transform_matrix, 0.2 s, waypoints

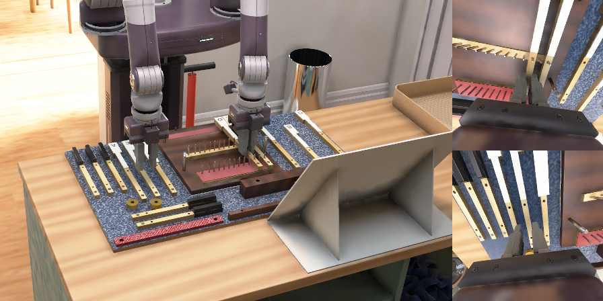R 458 -212 926, 0 0 -100, 0 100 0, 22. L 465 55 916, 0 0 -100, 0 100 0, 11. Base. Camera 1899 -732 1919, -76 39 -53, 42 91 6
right matrix: -1.000 0.001 -0.001 0.458 0.001 1.000 0.001 -0.212 0.001 0.001 -1.000 0.926; gripper: 0.022
left matrix: -1.000 0.002 0.003 0.465 0.002 1.000 -0.001 0.055 -0.003 -0.001 -1.000 0.916; gripper: 0.011
base: 0.000 0.000 0.000

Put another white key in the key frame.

right matrix: -1.000 0.000 -0.001 0.459 0.000 1.000 0.000 -0.211 0.001 0.000 -1.000 0.919
left matrix: -1.000 0.000 -0.001 0.465 0.000 1.000 0.000 0.055 0.001 0.000 -1.000 0.917; gripper: 0.000
base: 0.001 0.000 0.000
